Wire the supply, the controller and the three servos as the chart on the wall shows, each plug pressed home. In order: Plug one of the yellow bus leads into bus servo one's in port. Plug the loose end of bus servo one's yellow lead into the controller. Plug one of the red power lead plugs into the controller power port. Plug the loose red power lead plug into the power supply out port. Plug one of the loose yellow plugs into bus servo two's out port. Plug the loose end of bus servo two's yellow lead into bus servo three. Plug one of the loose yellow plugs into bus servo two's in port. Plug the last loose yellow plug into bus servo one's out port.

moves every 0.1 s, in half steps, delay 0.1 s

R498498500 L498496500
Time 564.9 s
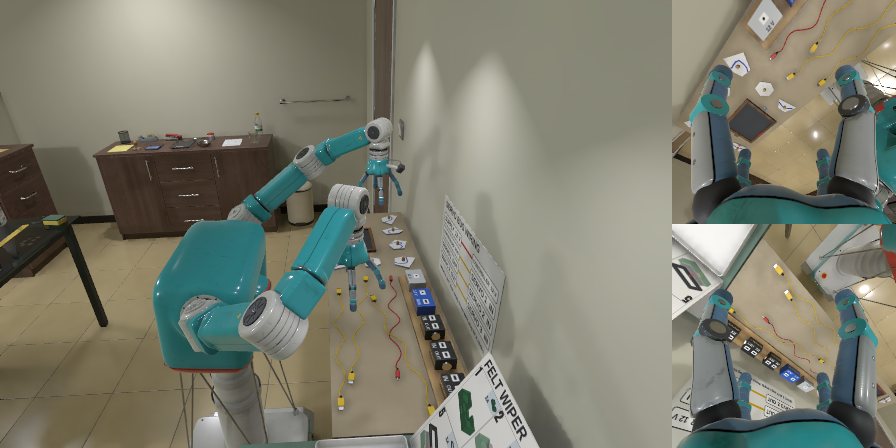C526 R502633440500600500496500600126t500427623i572500623m500572623r428500623e466614387 L529626558500600499503499400126t500573623i573500623m500427623r427500623e472606589

R498494500 L498494500
R496488501e500492500 L496488501e498492500
R496480501e498484500 L496478501e496482501
R496472501e496474501 L496470501e496474499
R498464498e496466501 L498464498e495468497
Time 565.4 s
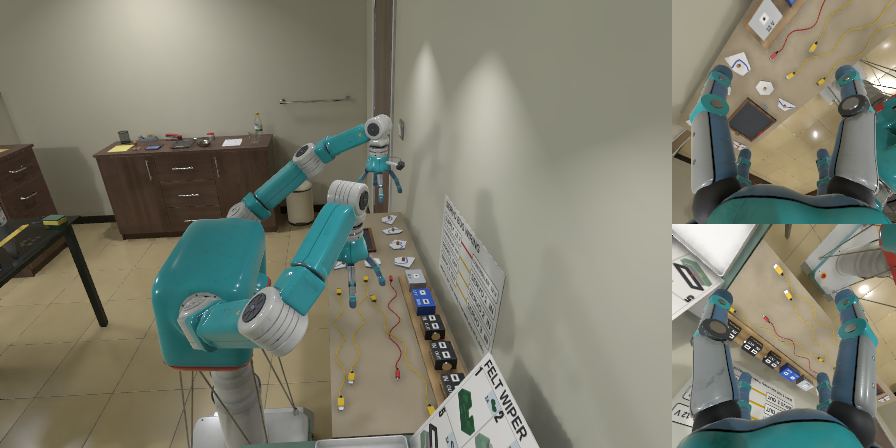C526 R501630441500600500496500600126t500427623i572500623m500572623r428500623e466610387 L529622558500600499503499400126t500573623i573500623m500427623r427500623e472603588

R498458498e496460501 L498458498e495460497
R498450500e496456503 L498450500e495454495
R496444501500500498500e497452505 L498444500e494452489
R498442500e497452505 L498442500e496452484
R498446500e497452505 L498446500e496454488
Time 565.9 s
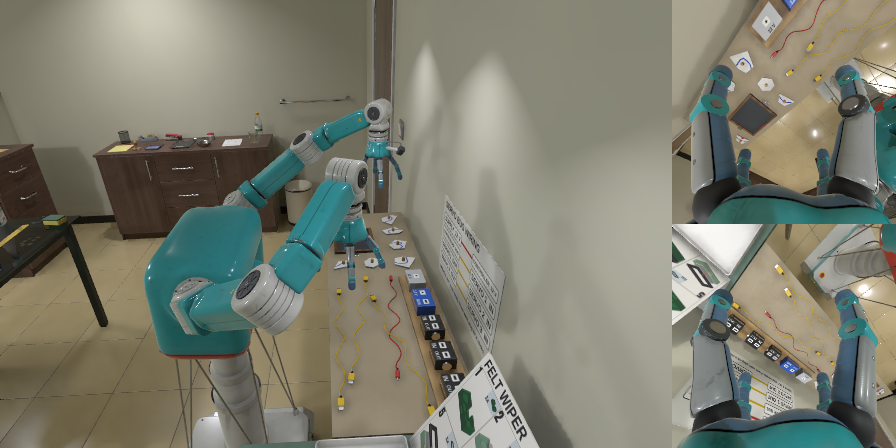C526 R501618440501600500496500600126t500427623i572500623m500572623r428500623e465601388 L529610558500600499503499400126t500573623i573500623m500427623r427500623e471593586

R498450500e497454505 L498448500e497454490
R498452500e496456503 L498452500e497456494
R498452500e496456503 L498454498e497458496
R498452500e496456503 L498454498e497458496
R498454500e498456502 L498452500e497456494
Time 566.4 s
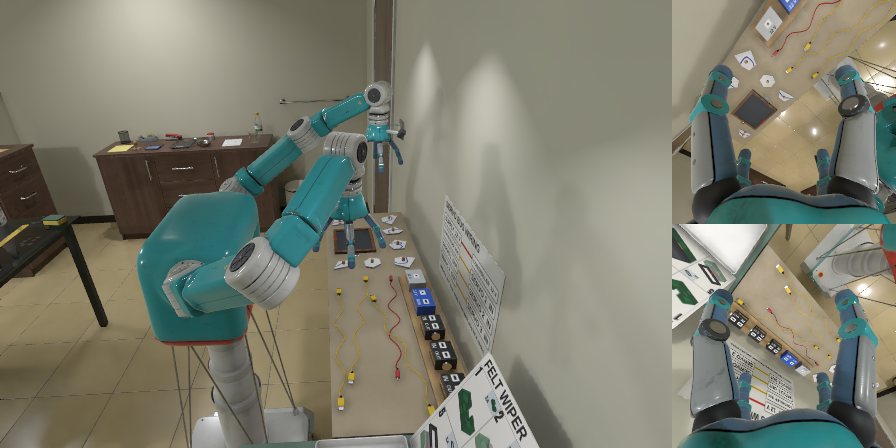C526 R501604441501600500496500600126t500427623i572500623m500572623r428500623e464585389 L529596558500600499503499400126t500573623i573500623m500427623r427500623e470578583

R498456498e498458500 L498454500e497458496
R498454500e498458500 L498454500e497458496
R498452500e498456502 L498452500e497458494
R498454500e498458502 L498454500e497458496
R498454500e498458502 L498454500e497458496
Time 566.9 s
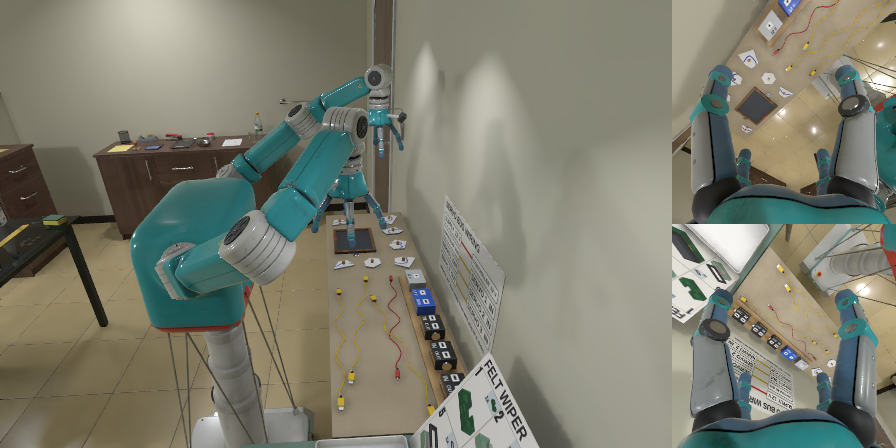C526 R502592440501600500496500600126t500427623i572500623m500572623r428500623e464574389 L529585558500600499503499400126t500573623i573500623m500427623r427500623e469566582

R498456500e498458500 L498456500e500460498
R498456500e498458500 L498454500e500460498
R498456500e500458500 L498454500e499458496
R498454500e500458502 L498454498e499458496
R498454498e500458500 L498456498e500460498
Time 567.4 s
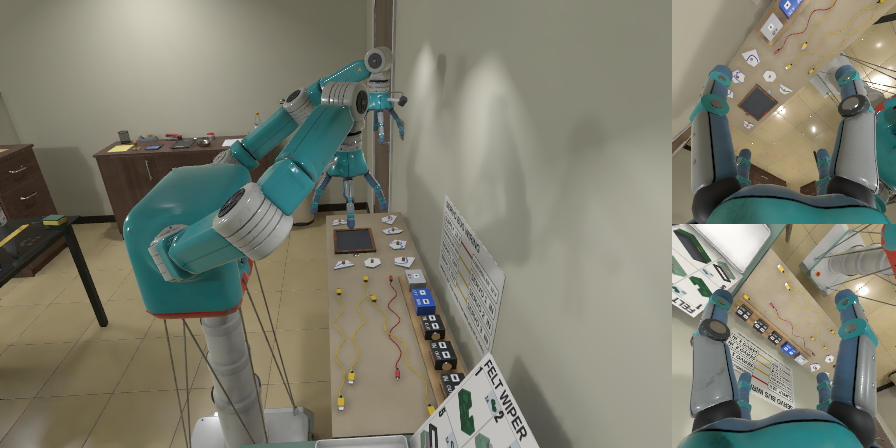C526 R502581441501600500496500600126t500427623i572500623m500572623r428500623e464562389 L529573558500600499503499400126t500573623i573500623m500427623r427500623e469554581

R498456498e500458500 L498456500e500460500
R498456500e500458500 L498454502e500458500
R498452500e500456502 L498452500e500456498
R498452500e500456502 L498452500e500456498
R498452500e498456500 L498452500e500456498
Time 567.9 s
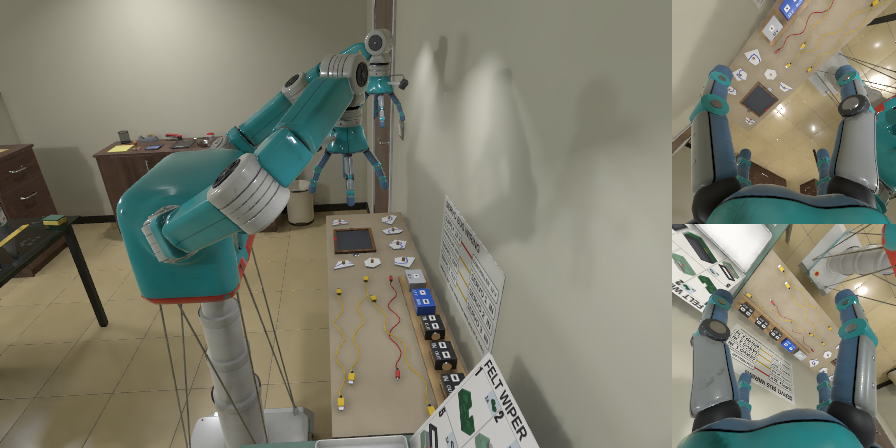C526 R502570440501600500496500600126t500427623i572500623m500572623r428500623e464553389 L529563558500600499503499400126t500573623i573500623m500427623r427500623e469545580

R498454500e498456500 L498454500e500458500
R496458501e500458500 L498458500e499458504
R496464501e499462496 L498464500e500460512
R498472500e499470496 L496472501e500468512
R498480498e500482498 L496480501e499482506
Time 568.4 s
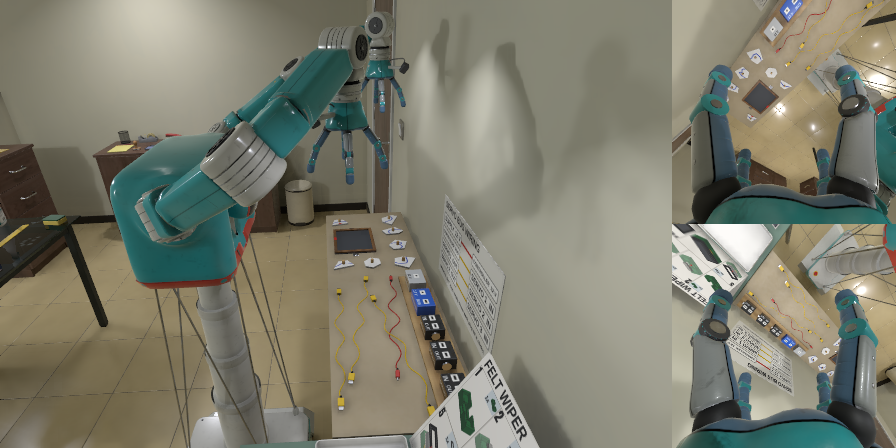C526 R502559441501600500496500600126t500427623i572500623m500572623r428500623e463540389 L529552558500600499503499400126t500573623i573500623m500427623r427500623e469532582

R498490498500500502500e500492500 Le500494498
Re500498502
L498494498
hold
hold
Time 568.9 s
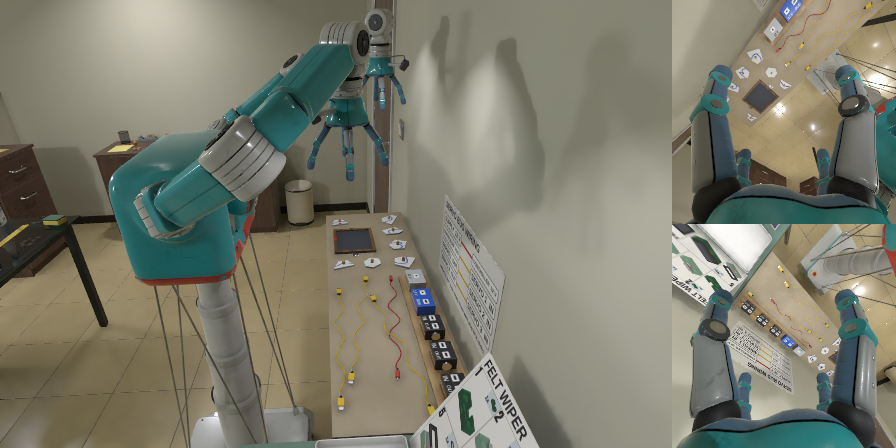C526 R502559440500600500496500600126t500427623i572500623m500572623r428500623e463539389 L529551558500600499503499400126t500573623i573500623m500427623r427500623e469531582

hold
B502500506
B507500519
R500496502 B512501536
L501498506 B517502550
R505498505 B521503559
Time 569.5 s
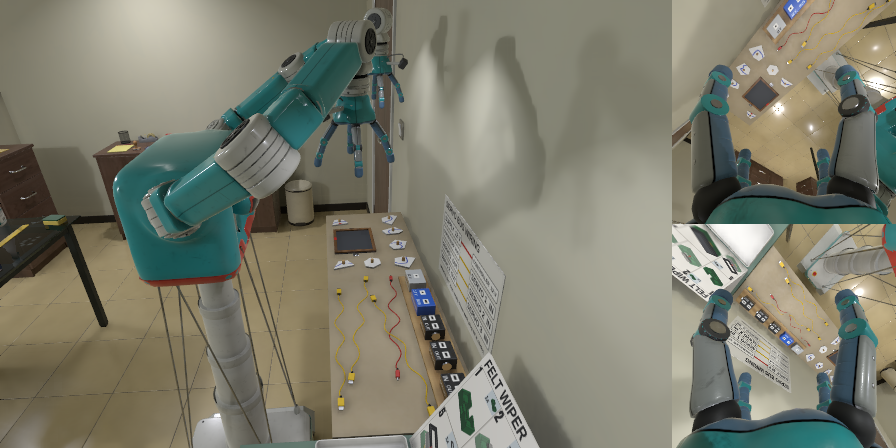C526 R509558447500600500489500599126t500427623i572500623m500572623r428500623e479539395 L528551567500600500510500400126t500573623i573500623m500427623r427500623e466531588

B524505563
B525507561
B525509549
B523511539
B520513530
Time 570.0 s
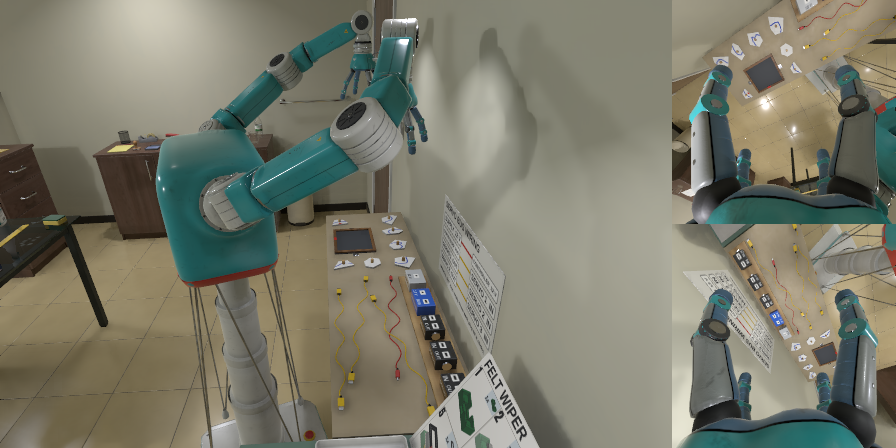C526 R534559480500600500461500592126t500427623i572500623m500572623r428500623e519539421 L518551600500600499537499407126t500573623i573500623m500427623r427500623e453531602

B517515519
R494494497 L497496496 B512517504
hold
hold
hold
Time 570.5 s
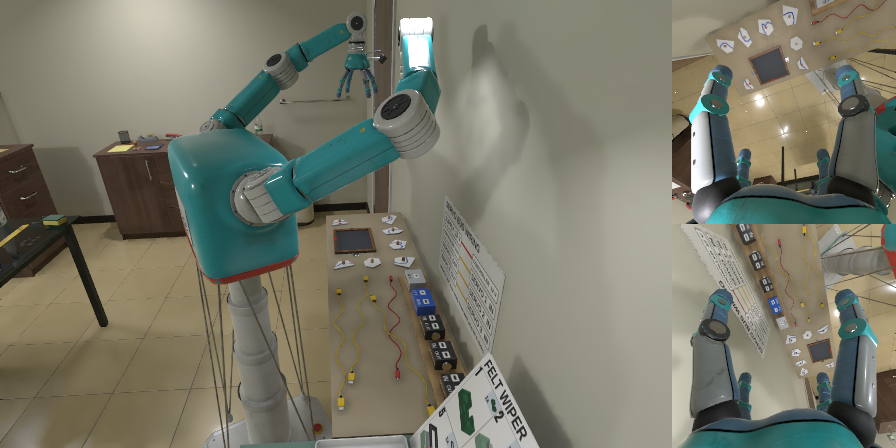C526 R541559490500600499455500589126t500427623i572500623m500572623r428500623e527539427 L517552609500600499544499410126t500573623i573500623m500427623r427500623e452531605

hold
hold
hold
L497494496
hold
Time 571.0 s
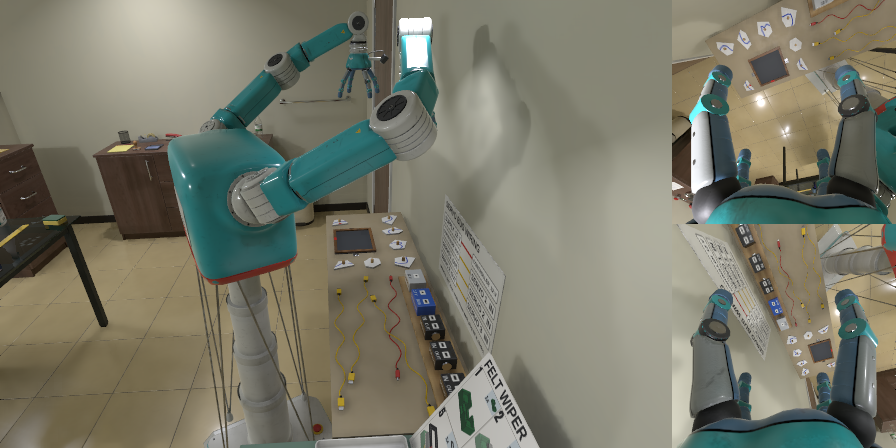C526 R541559489500600500456500590126t500427623i572500623m500572623r428500623e526539426 L517552608500600499543499410126t500573623i573500623m500427623r427500623e453531605

hold
hold
B500500500
R498500500500498500500
R490504503502494502500
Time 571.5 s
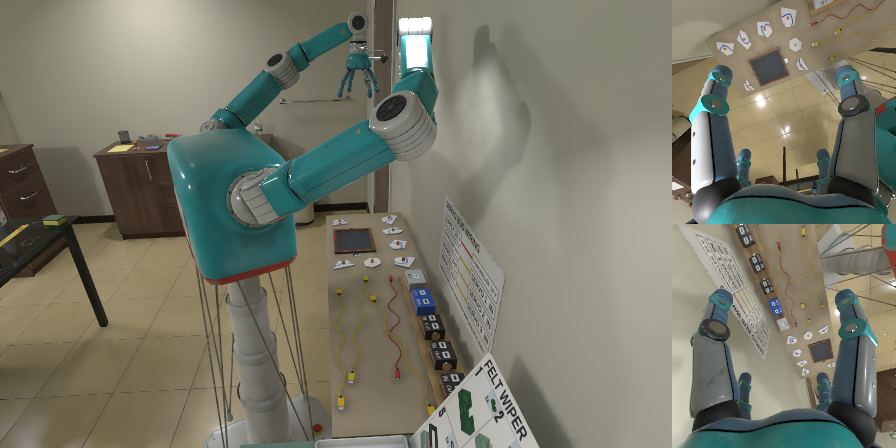C526 R540559489500600500455500589126t500427623i572500623m500572623r428500623e526539426 L517551608500600499543499410126t500573623i573500623m500427623r427500623e452531604

R492514513505488505500e502504498
R497528521507482507500e501504496
R493536525512478510500e501506494 L502498500
R484542531514472512500e503510494
R479548535518468514500e503510495 L495494497
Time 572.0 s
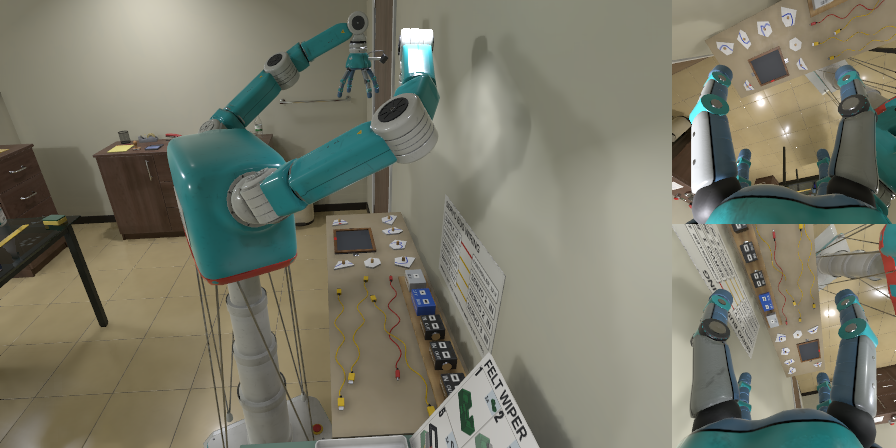C526 R538566495492600506442491581126t500427623i572500623m500572623r428500623e527541426 L517551608500600499543499410126t500573623i573500623m500427623r427500623e453531604

R477556540523466517500e505512493
R475564540527464518500e505514491
R472568542531464518500e505516489
R466570543535468517500e505518489
R463568542539470517500e504518487
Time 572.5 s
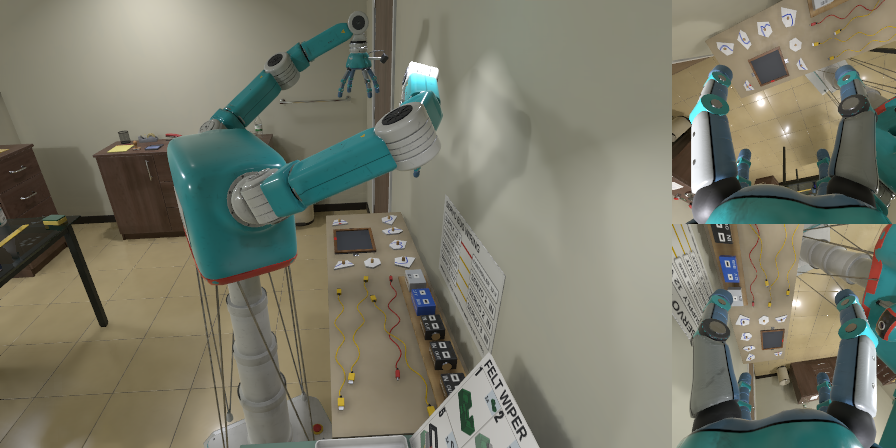C526 R532582505474594521424467556126t500427623i572500623m500572623r428500623e528544424 L517551608500600499543499410126t500573623i573500623m500427623r427500623e453531604

R467568537543474516500e504518487
R471572534544482514500e504520485
R476570532546490508500e504522485
R482568527545496504500e504522483
R489570520542504498500e502518486 L496496499
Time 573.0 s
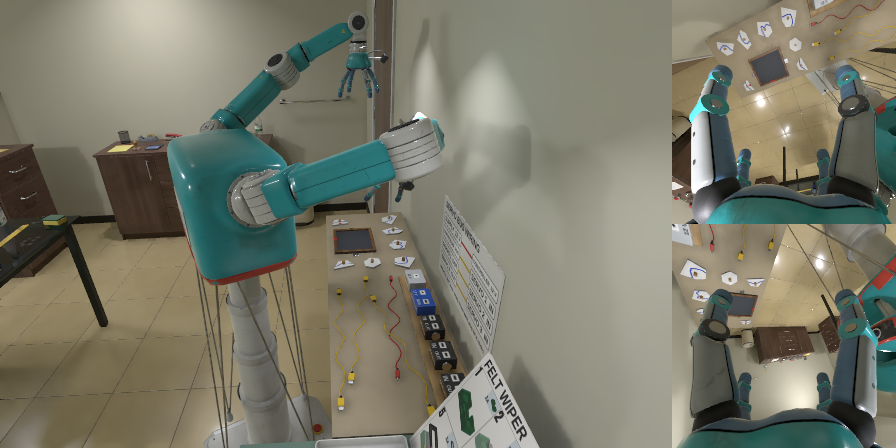C526 R523603517455574550423439519126t500427623i572500623m500572623r428500623e530550420 L517551608500600499543499410126t500573623i573500623m500427623r427500623e453531604

R497574510537512493500e502520484 L496496499
R508578499531518488500e501522482
R514582486522522481500e499518482
R518584473511526476500e499518482
R518584459503526475500e497518482
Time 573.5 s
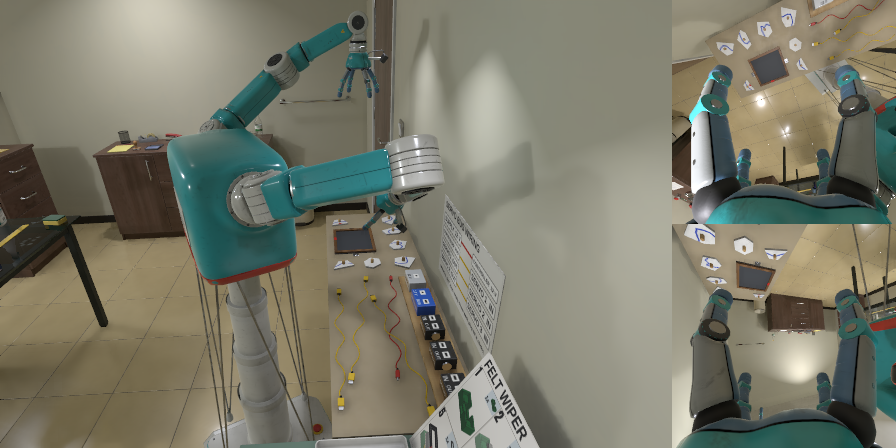C526 R525625517470560574419443514126t500427623i572500623m500572623r428500623e530556416 L517551608500600499543499410126t500573623i573500623m500427623r427500623e453531604

R517586447494526473500e498516484
R515586435486524472500e498514486
R510580426478520475500e498508488
R503574421475516477500e496510488
R497566420471512478500e497512490
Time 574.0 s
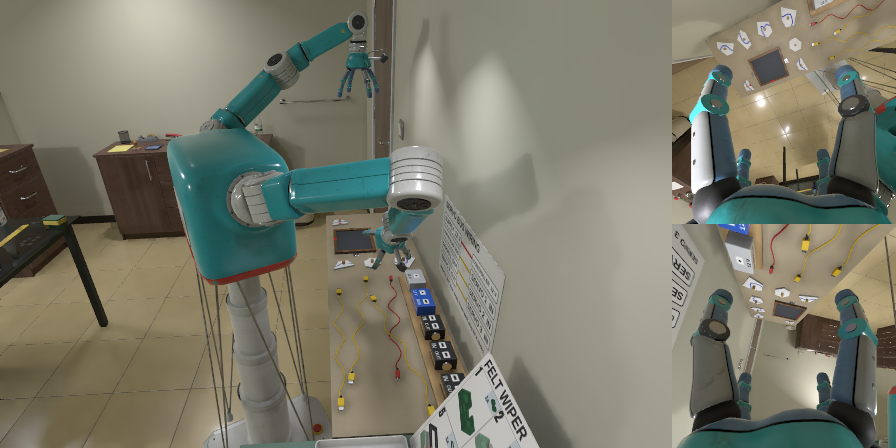C526 R530649501502571570413467537126t500427623i572500623m500572623r428500623e529560412 L517551608500600499543499410126t500573623i573500623m500427623r427500623e453531604

R493556422471508482500e499506492
R490546429472506486500e499506494
R489536437474504487500e499504494
R489528447479502491500e499504496
R490518461483502494500e500504498
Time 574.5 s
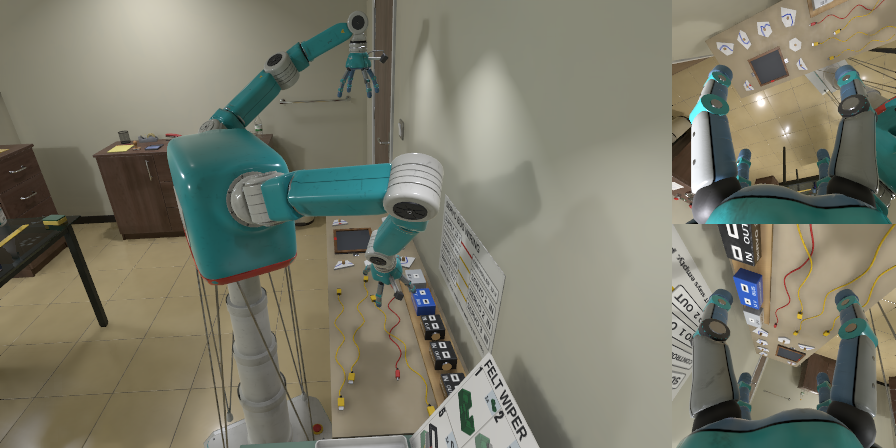C526 R529663482517584552412489547126t500427623i572500623m500572623r428500623e529562410 L517551608500600499543499410126t500573623i573500623m500427623r427500623e453531604

R492510475490500497500
R494502489
R497496496498500500500
R498496500
hold
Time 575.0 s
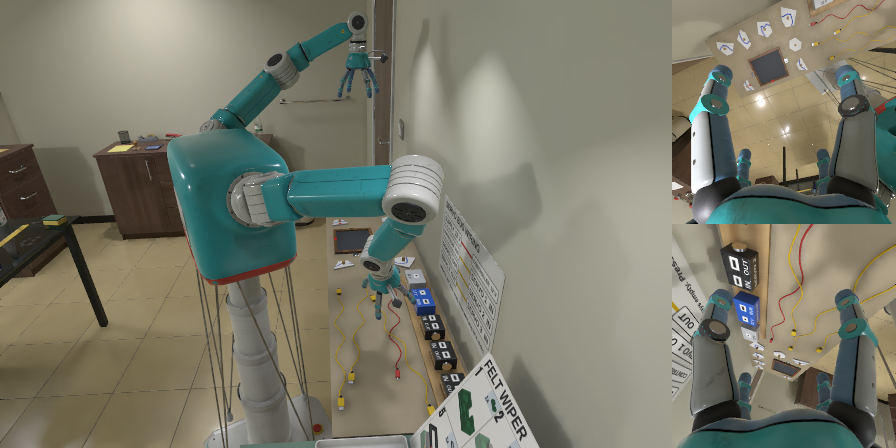C526 R528666476520588544412496548126t500427623i572500623m500572623r428500623e529562409 L517551608500600499543499410126t500573623i573500623m500427623r427500623e453531604

hold
hold
hold
R498494498
R498492498
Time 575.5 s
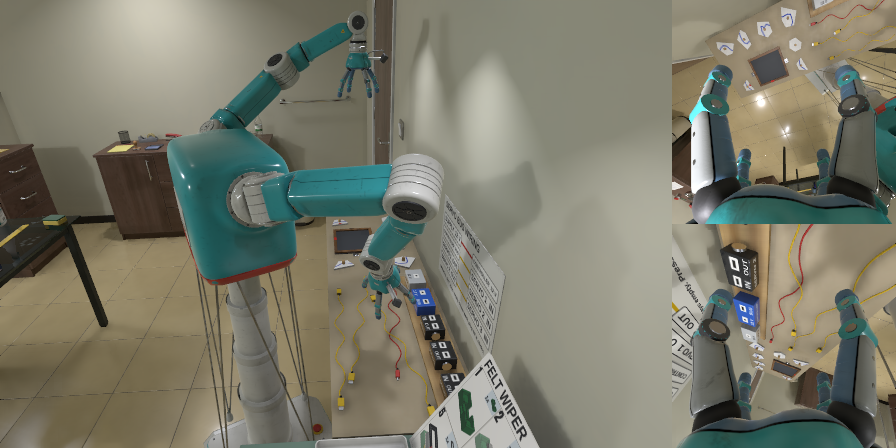C526 R528666476520588544412495548126t500427623i572500623m500572623r428500623e529562409 L517551608500600499543499410126t500573623i573500623m500427623r427500623e453531604

hold
hold
R499498496498500498500t500501500i499500500m500499500r501500500
R505504481486500498500t500509500i491500500m500491500r509500500e503494510
R511508464473500496500t500512500i488500500m500488500r512500500e508484525
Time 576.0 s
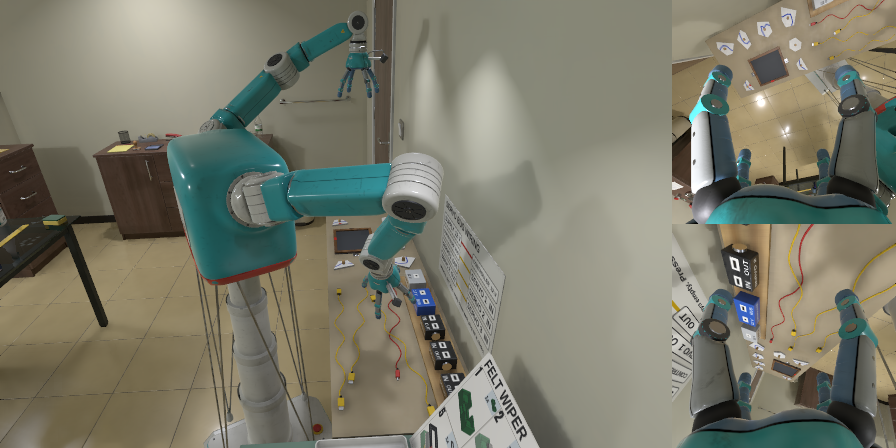C526 R528666476520588543412496548126t500428623i572500623m500572623r428500623e529561409 L517551608500600499543499410126t500573623i573500623m500427623r427500623e453531604

R516512453465500495500t500511500i489500500m500489500r511500500e510482531
R515512449463502495500t500508499i490500499m500490499r510500499e510490529
R515514447463502495500t500506500i489500500m500489500r511500500e511496523
R517514447461500495500t500505500i489500500m500489500r511500500e511508521
R515514447461500495500t500506500i488500500m500488500r512500500e510516517
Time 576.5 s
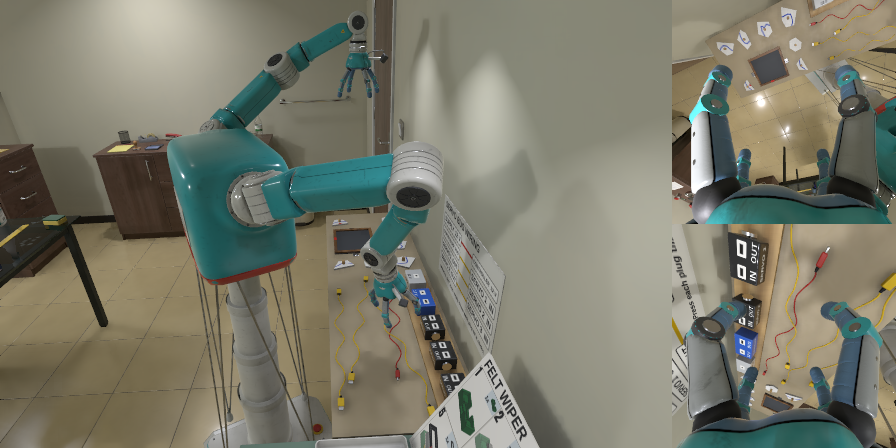C526 R533670463525596515413515547100t500443623i556500623m500556623r444500623e531558416 L517551608500600499543499410126t500573623i573500623m500427623r427500623e453531604

R515514449461502495500t500507500i489500500m500489500r511500500e510524513
R515516449461502495500t500508500i489500500m500489500r511500500e512530510
R515516447463500495500t500508500i488500500m500488500r512500500e512532510
R517514447463500493500t500508500i488500500m500488500r512500500e509540505
R517514447461502493500t500508500i488500500m500488500r512500500e508546503
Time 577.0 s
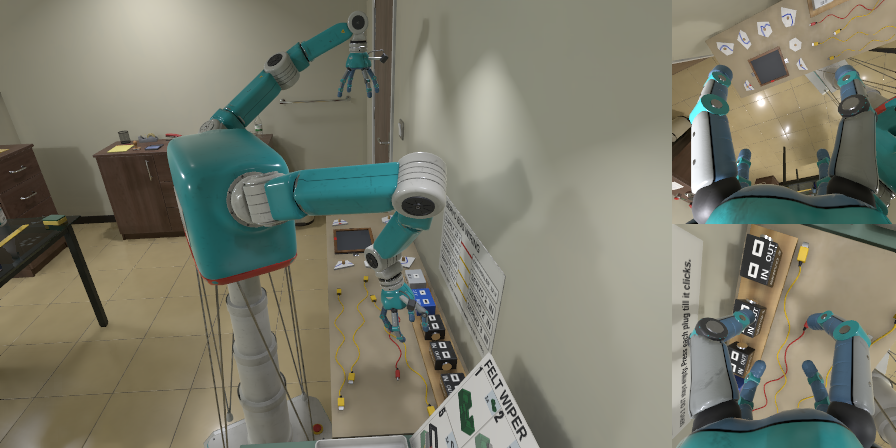C526 R538675447530593477415537537070t500454623i538500623m500538623r462500623e534567419 L517551608500600499543499410126t500573623i573500623m500427623r427500623e453531604

R515516447461502495500t500512500i487500500m500487500r513500500e506552501
R515516449463500495500t500512500i494500500m500494500r506500500e506550501
R515516447463500495500t500512500i494500500m500494500r506500500e504554501 Le498498502
R515516449463500495500i498500499m500497499r503500499e500558502
R513524450461500495500t500507497i485500495m500485495r515500495e501564510
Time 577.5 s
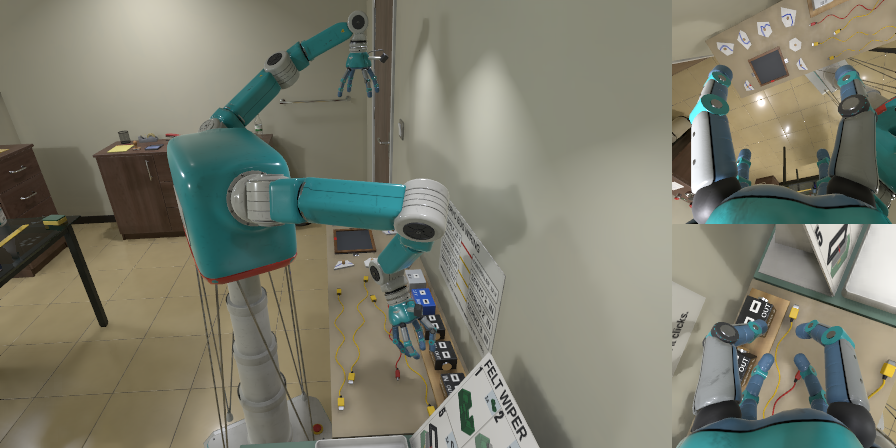C526 R543680432534577446417552522042t500470623i525500624m500525624r475500624e535582419 L517551608500600499543499410126t500573623i573500623m500427623r427500623e453531604

R514530456461500493500t500503500i498500500m500499500r501500500e504566528
R509538466465500495500t500505499i494500498m500494498r506500498e504568540
R507542477469502496500t500513496i486500493m500486493r514500493e503562550
R502538486481502497500t500500501i502500500m500502500r498500500e499550536
R499530496t500498502i507500503m500507503r493500503e496534517
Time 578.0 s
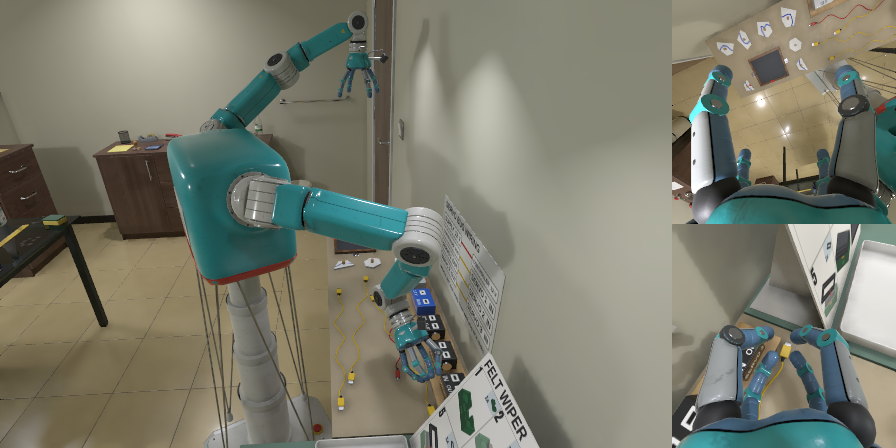C526 R547690422536554424420560504018t500482621i512500619m500512619r488500619e535598429 L517551608500600499543499410126t500573623i573500623m500427623r427500623e453531604

R498516498m500512505r488500505e497518505
R498504498500498500500
hold
hold
Ri501500500
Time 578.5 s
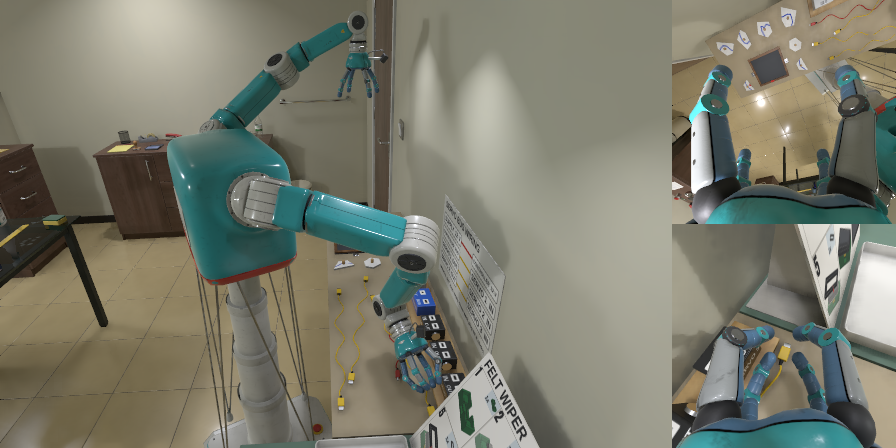C526 R547693422537553424420560503033t500477624i522500623m500523623r477500623e535601429 L517551608500600499543499410126t500573623i573500623m500427623r427500623e453531604

hold
hold
R503514494e493518491
R506532487e486534484
R506538483e486536490
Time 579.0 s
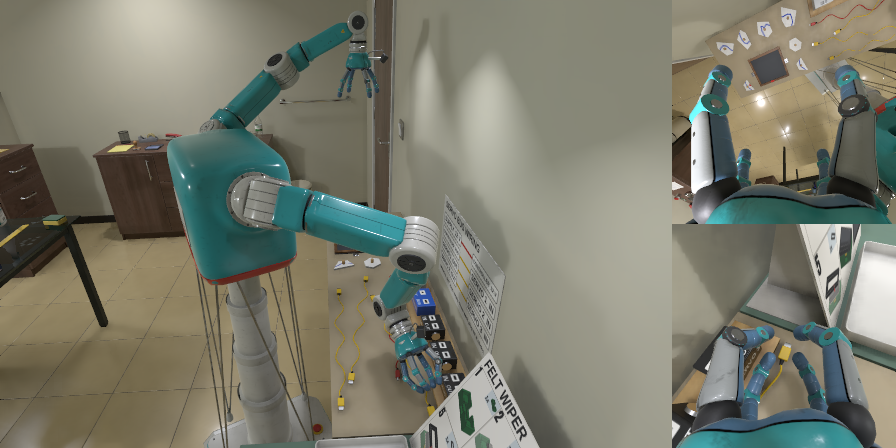C526 R548696421537553424420560503033t500476624i523500623m500523623r477500623e534604428 L517551608500600499543499410126t500573623i573500623m500427623r427500623e453531604

R506534487
R503530492
R501526496
R499522496
R498516498
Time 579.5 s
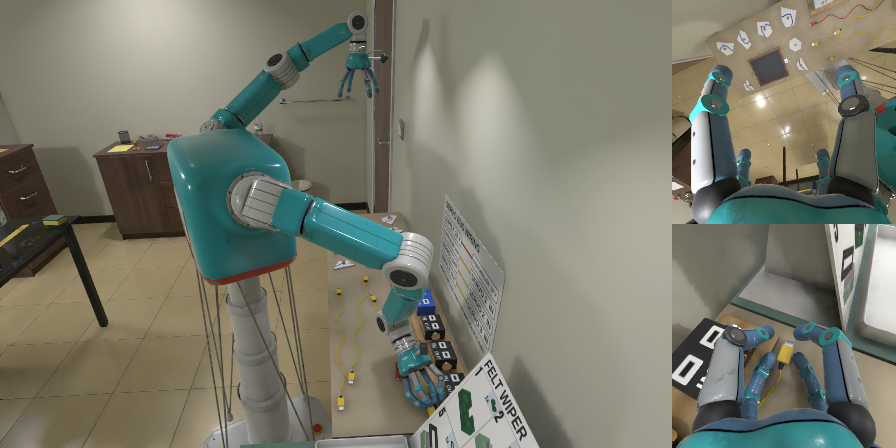C526 R549705419537553424420560503033t500476624i523500623m500523623r477500623e532611428 L517551608500600499543499410126t500573623i573500623m500427623r427500623e453531604

R496510501
R496504499
R496500499500502500500r494500502
R492498499
R490496499r495500501
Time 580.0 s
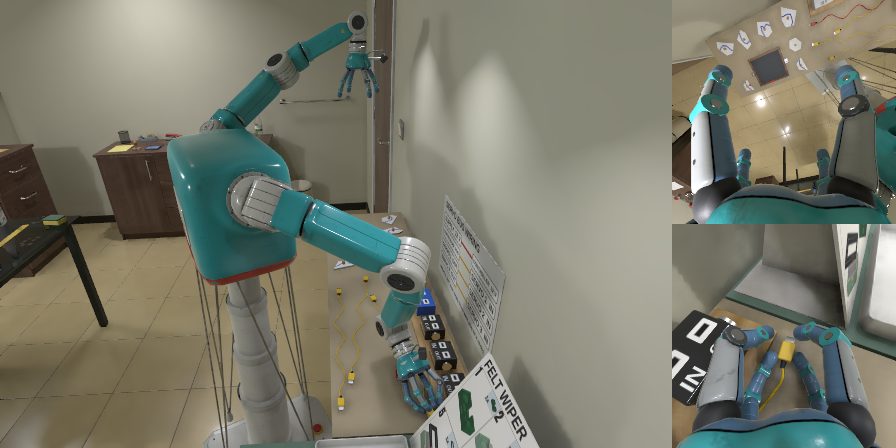C526 R548708418537553424420560503034t500476624i523500623m500523623r479500623e531613429 L517551608500600499543499410126t500573623i573500623m500427623r427500623e453531604

R488496500r498500500
Rr501500500
R496496499
hold
hold
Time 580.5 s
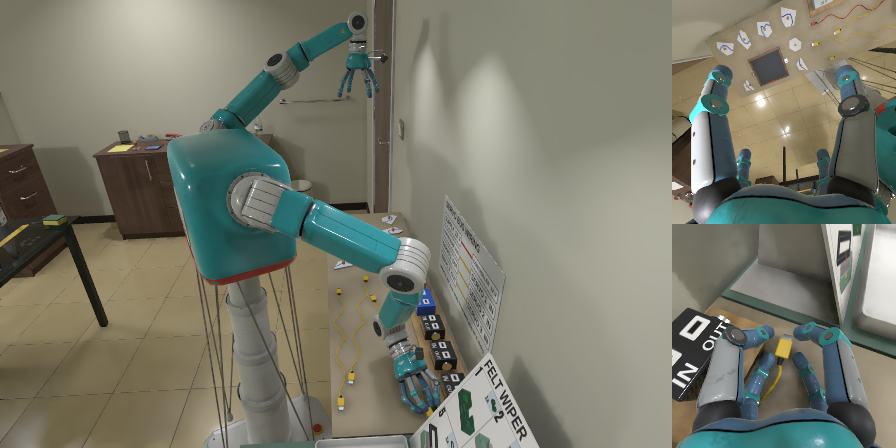C526 R546708418536553423420560504034t500476624i523500623m500523623r476500624e531613429 L517551608500600499543499410126t500573623i573500623m500427623r427500623e453531604

hold
R504496499500516500500t500498500i502500500m500502500r498500500
R508496499500528500500
R505498495500522500500
R501498494
